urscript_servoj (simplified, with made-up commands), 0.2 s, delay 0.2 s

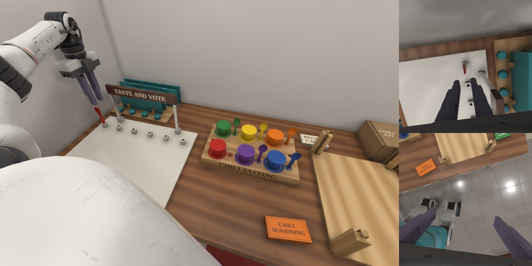R joints 156 55 -114 114 -44 105 -122, 299 -250 386, 0 0 -100, 0 -100 0, 128. L joints 82 86 -69 43 -100 99 -107, 296 765 160, 0 -1 -100, 90 44 0, 24. Torso joints 372. Base. Head 43 42. Camera 131 56 527, 54 50 -67, 68 -74 0
right: servoj([2.7299, 0.9568, -1.9820, 1.9874, -0.7637, 1.8412, -2.1361])
right: rq_move(0)
left: servoj([1.4314, 1.4924, -1.2004, 0.7489, -1.7401, 1.7232, -1.8728])
left: rq_move(208)
set_torso([0.372])
set_base([0.000, 0.000, 0.0000])
set_head([0.7427, 0.7399])

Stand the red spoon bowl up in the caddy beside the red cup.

right: servoj([2.7295, 0.9560, -1.9822, 1.9868, -0.7636, 1.8416, -2.1363])
left: servoj([1.4374, 1.4462, -1.1947, 0.6028, -1.7830, 1.6918, -1.9760])
set_base([0.000, 0.000, -0.0001])
